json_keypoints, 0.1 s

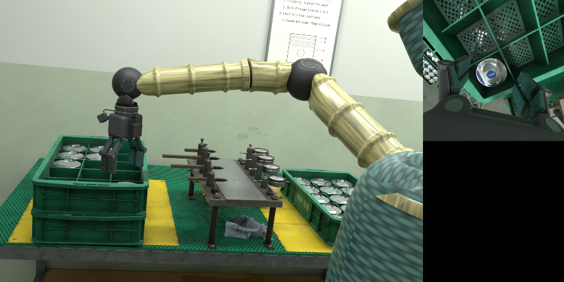R 868 -100 978, 1 0 -100, 4 -100 0, 92. Camera -37 742 1368, 57 -79 -23, -79 -60 11
{"arm": {"points": [866.9, -100.4, 1097.7, 865.9, -44.3, 977.6, 870.7, -156.5, 977.8]}}

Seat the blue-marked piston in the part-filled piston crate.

{"arm": {"points": [842.6, -104.2, 1129.3, 855.7, -40.8, 1011.0, 861.0, -164.0, 1009.8]}}
